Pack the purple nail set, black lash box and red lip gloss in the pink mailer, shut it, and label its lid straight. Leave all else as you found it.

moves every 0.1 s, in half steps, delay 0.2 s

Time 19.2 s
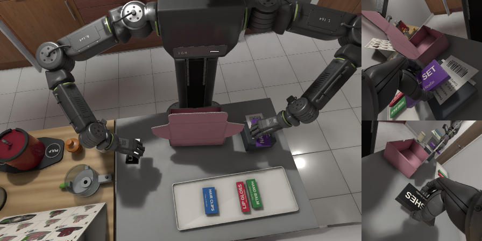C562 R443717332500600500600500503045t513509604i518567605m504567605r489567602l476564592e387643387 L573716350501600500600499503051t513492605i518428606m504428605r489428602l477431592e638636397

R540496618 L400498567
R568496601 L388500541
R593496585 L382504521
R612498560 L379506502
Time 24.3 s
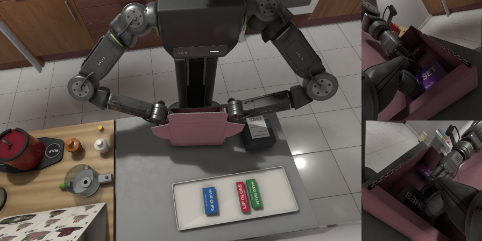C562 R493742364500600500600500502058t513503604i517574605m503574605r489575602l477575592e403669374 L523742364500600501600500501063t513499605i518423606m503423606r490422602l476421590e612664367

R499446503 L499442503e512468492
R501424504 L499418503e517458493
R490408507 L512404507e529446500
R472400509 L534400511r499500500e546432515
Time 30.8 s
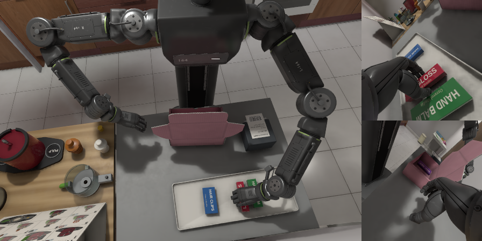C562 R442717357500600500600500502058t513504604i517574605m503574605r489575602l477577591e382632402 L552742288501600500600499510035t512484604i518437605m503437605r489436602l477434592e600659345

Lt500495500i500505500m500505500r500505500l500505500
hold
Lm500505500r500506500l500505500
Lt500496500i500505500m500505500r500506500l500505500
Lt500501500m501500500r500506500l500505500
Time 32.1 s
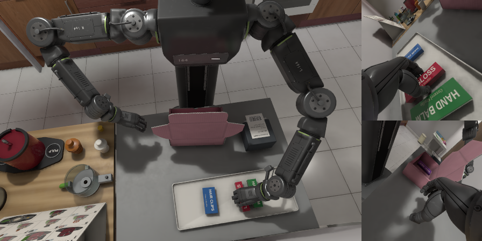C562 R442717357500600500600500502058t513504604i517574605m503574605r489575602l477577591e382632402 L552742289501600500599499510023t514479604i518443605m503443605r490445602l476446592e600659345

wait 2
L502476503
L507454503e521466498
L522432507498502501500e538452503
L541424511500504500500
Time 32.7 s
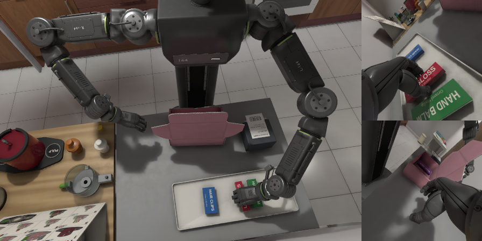C562 R442717357500600500600500502058t513504604i517574605m503574605r489575602l477577591e382632402 L552741289501600500599499510023t514479604i518443605m503444605r489445602l476446592e601659345

L571422520500508500500
L593428524501510502500
L604434527501510502500
L598442524501508502500e552466542
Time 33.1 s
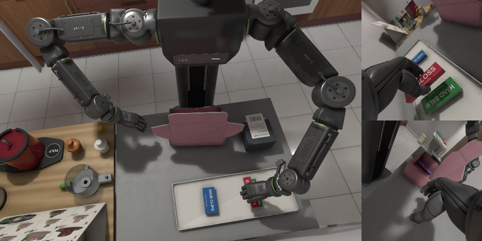C562 R442717357500600500600500502058t513504604i517574605m503574605r489575602l477577591e382632402 L562726291501600500600499507023t514479604i518443605m503444605r489445602l476446592e613648350

L578454520500506500500
L553468515502506499500t498488497r500501500
L530482509
hold
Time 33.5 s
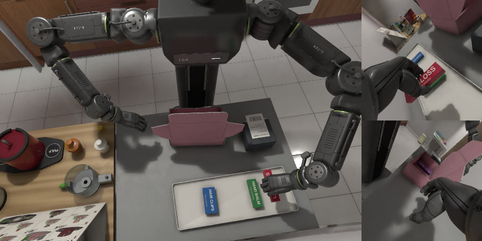C562 R442717357500600500600500502058t513504604i517574605m503574605r489575602l477577591e382632402 L577718295500600500600500502023t513479604i518443605m503444605r489445602l476446592e621643356

hold
hold
hold
B497500500
B488499500
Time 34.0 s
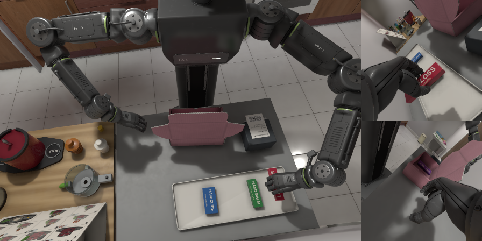C562 R442717357500600500600500502058t513504604i517574605m503574605r489575602l477577591e382632402 L578717295501600501600499501023t513479604i518443605m503443605r489444602l476446592e621643357

B474498500
B460498499
B449498499
B442497499
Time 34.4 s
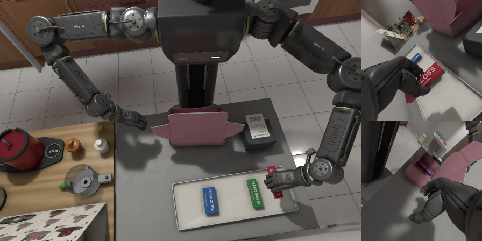C562 R441718363500600501600500502058t513504604i517574605m503574605r489575602l477577591e381631412 L578718301501600501600499501023t513479604i518443605m503443605r489444602l476446592e621642367

B438496499
B437496499
B439497499
B444497499
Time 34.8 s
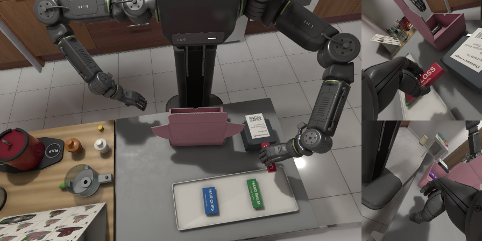C562 R440717386500600500600500501058t513504604i517574605m503574605r489575602l477577591e380632431 L576717324501600500600499501023t513479604i518443605m503443605r489444602l476446592e619643385

B452497499
B463498499
B477499499
B490500500
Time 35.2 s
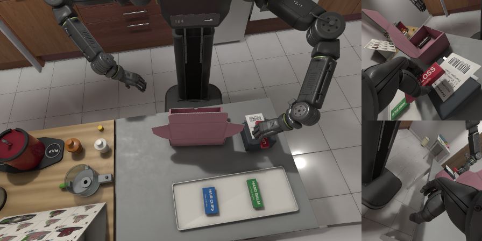C562 R438717410500600500600500501058t513504604i517574605m503574605r489575602l477577591e378632455 L574716348501600500600499501023t513479604i518443605m503443605r489444602l476446592e617643408

hold
hold
hold
hold
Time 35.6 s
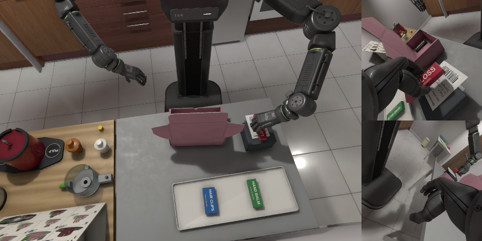C562 R437717416500600500600500501058t513504604i517574605m503574605r489575602l477577591e377632461 L573717354501600500600499501023t513479604i518443605m503443605r489444602l476446592e616643415

hold
hold
Li500506499l501501500
hold
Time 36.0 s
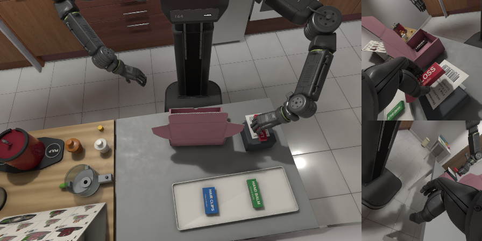C562 R437717416500600500600500501058t513504604i517574605m503574605r489575602l477577591e377632462 L573717353501600500600499501023t513479604i518443605m503443605r489444602l476446592e616643415

hold
hold
hold
L487498516
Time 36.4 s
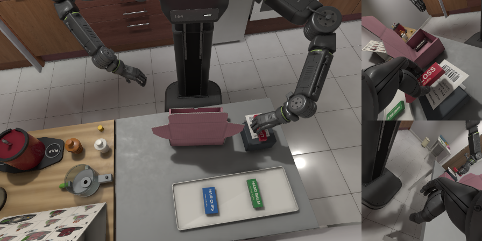C562 R437717416500600500600500501058t513504604i517574605m503574605r489575602l477577591e377632461 L573717353501600501600499501023t513479604i518443605m503443605r489444602l477446592e616643415

L471498532
L446496553
L426494566
L407496567
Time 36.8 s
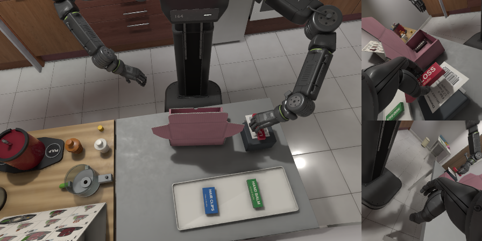C562 R437717416500600500600500501058t513504604i517574605m503574605r489575602l477577591e377632461 L571717355501600501600499501023t513479604i518443605m503443605r489444602l477446592e617642416

L395498558e491486487
L387502539
L382502521
L381504505
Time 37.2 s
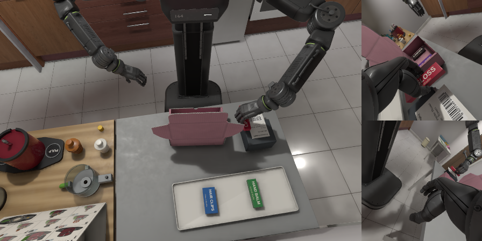C562 R437717416500600500600500501058t513504604i517574605m503574605r489575602l477577591e377632461 L556716366501600500600499501023t513479604i518443605m503443605r489444602l477446592e619641417

L380506496e429502437
L379506492e418502435
L381506491498498501500e414502440
L389506492e414504447
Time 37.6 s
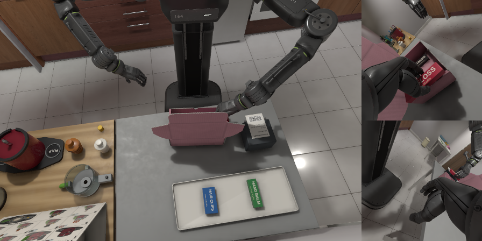C562 R437717416500600500600500501058t513504604i517574605m503574605r489575602l477577591e377632461 L532718367501600501600499501023t513479604i518443605m503443605r489444602l477446592e605640404

L402506493
L425504495
L447500497
L473500499
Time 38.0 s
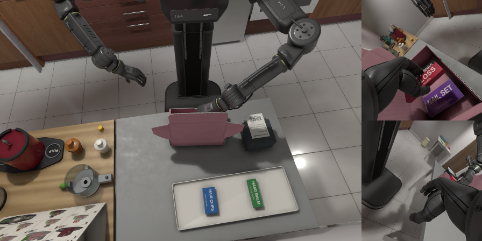C562 R437718416500600500600500501058t513504604i517574605m503574605r489575602l477577591e377632461 L515719366501600501600499501023t513479604i518443605m503443605r489444602l477446592e594641397

hold
hold
hold
hold
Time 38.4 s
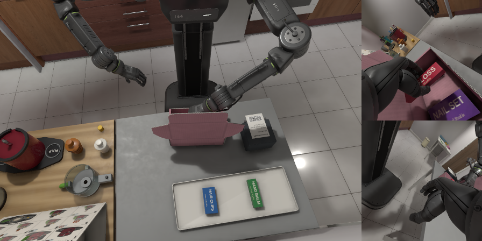C562 R437717416500600500600500501058t513504604i517574605m503574605r489575602l477577591e377632462 L507719365501600500600499501023t513479604i518443605m503443605r489444602l477446592e589642395

hold
L503514498500504500500m501504499l499501500
L504532495500508500500
L504558495500508500500
L502574496500506500500
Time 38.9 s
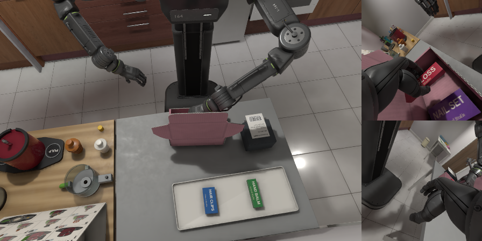C562 R437717416500600500600500501058t513504604i517574605m503574605r489575602l477577591e377632462 L508721365501600500600499500023t513479604i518443605m503443605r489444602l476446592e588642395

L502580499e477556508
L501572502e476550507
L501556502e480538506
L502542503e486530507
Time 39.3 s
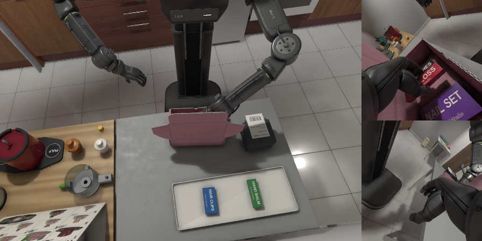C562 R437717416500600500600500501058t513504604i517574605m503574605r489575602l477577591e377632462 L508735364501600501600499497023t513479604i518443605m504443605r489444602l476447592e584654396

L502530503e489524505
L501522502e491518504
L501514502t499488497l501501500e495510503
hold
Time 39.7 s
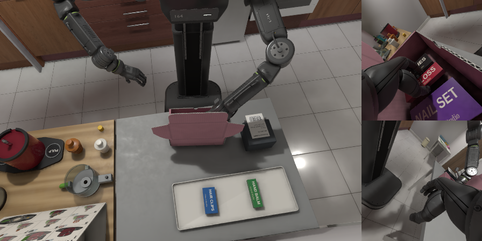C562 R437718416500600500600500501058t513504604i517574605m503574605r489575602l477577591e377632462 L508742364501600501600499497023t513479604i518443605m504443605r489444602l476447592e582659397

hold
hold
Lt499491498i499505499m500503499
Lt500497500i500502500m500501500r500501500
Lt500501500i500499500m500499500r500499500l500499500
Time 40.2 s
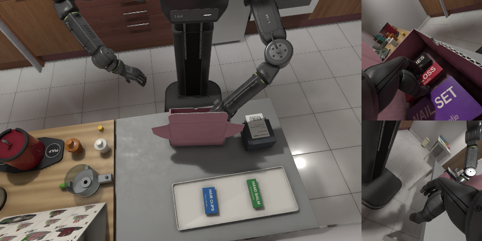C562 R437717416500600500600500501058t513504604i517574605m503574605r489575602l477577591e377632462 L508743364501600501600499497023t513479604i518443605m504443605r489444602l477446592e582659397

Lt500501500m500498500r500498500l500498500
Lt500501500i500498500m500498500r500497500l500497500
Lt500502500i500497500m500497500r500497500l500497500
Lt500503500i500497500m500497500r500497500l500497500
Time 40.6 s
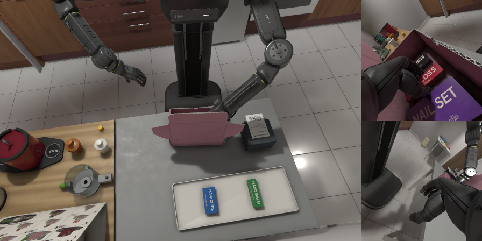C562 R437717416500600500600500501058t513504604i517574605m503574605r489575602l477577591e377632462 L508743364501600501600499497027t513481605i518442605m504442606r489443603l477445592e582659397

Lt500502500i500498500
Ll500498500
Lm500499500r500499500l500499500
hold
hold
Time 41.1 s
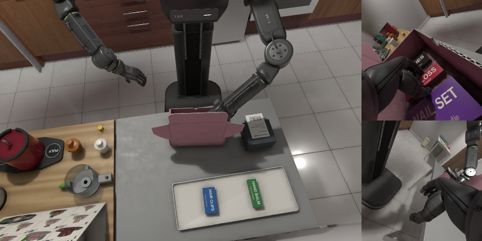C562 R437717416500600500600500501058t513504604i517574605m503574605r489575602l477577591e377632462 L508742364501600501600499497032t513483605i518439605m504438606r489439603l477441592e582659397

L501496502t500501499
L501484502
L501466502
L502446503r500499500l500494500
L502430503t500499501
L502414506l500496500e525440491
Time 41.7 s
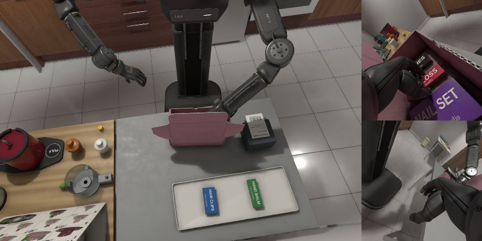C562 R437717416500600500600500501058t513504604i517574605m503574605r489575602l477577591e377632461 L508739364501600500600499497033t513484604i518439605m504438606r489439603l477441592e583656396

L503402508e525432491
L503404512e524430493
L507414514
L509436513
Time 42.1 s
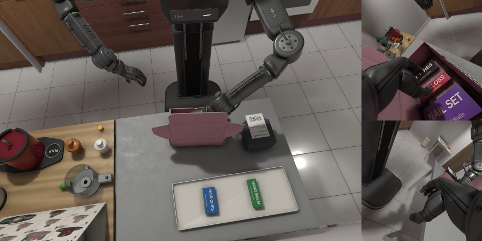C562 R437717416500600500600500501058t513504604i517574605m503574605r489575602l477577591e377632462 L508724364501600500600499497032t513483605i518439605m504438606r489438603l477436592e588644395

L508456512
L506476508
hold
hold
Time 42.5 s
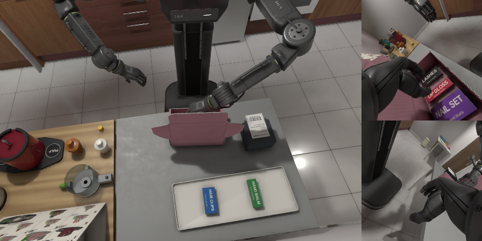C562 R437717416500600500600500501058t513504604i517574605m503574605r489575602l477577591e377632462 L509714366501600500600499497032t513483605i518439605m504438606r489438603l477436592e591639395

hold
R514488486497494499500t500498500i501502500m500503500r500502500l500502499 L517488503497506502500t500502500i500498500m500498500r500498500l500498500
R529476468493488497500t500492500i501508500m500508500r500508500l500506497 L535474506492514503500t500508500i500492500m500492500r500492500l500493500
R549460443488480496500t500487499i500513499m500513500r500510500l500507497 L560454511487522506500t500513500i500487500m500487500r500487500l500488499
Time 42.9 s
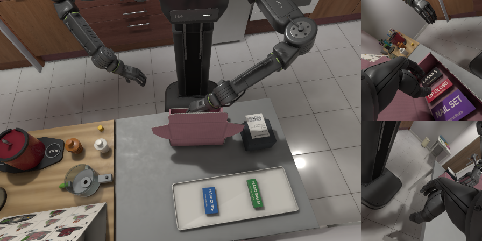C562 R437717416500600500600500501058t513504604i517574605m503574605r489575602l477577591e377632462 L509712367501600500600499497032t513483605i518439605m504438606r489438603l477436592e591638395

R564450426484474494500t500488499i500512499m500512500r500512500l499510495 L578442513481528508500t500517500i500484500m500484500r500485500l500486497e578480544
R572444413481470493500m500508500l499508496 L588434513479532509500t500518499i500483499m500483499r501485499l500486495e584480554
R575440411481470493500r500505500l499506497 L593432513479534509500t500516498i500488499m500484499r501487499l500489495e580484559
R574440410481470493500t500499500 L592432511479536509500i500493499l499492496e575488563
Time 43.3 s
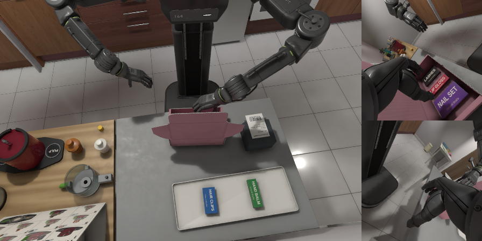C562 R447709403504600492599497516081t513490603i518589604m503589605r489588602l477584588e379637451 L521703368496599490598502481067t513501605i518420606m504421606r489421603l477420590e605635403

R574440410481470493500 L588434506479536509500i500495499r500494500e562488557
R573442411481470493500 L575444491478536507500m500499500r500496500
R573440411480468492500 L559456470478536507500
R569444406480468492500 L539476440478534507500
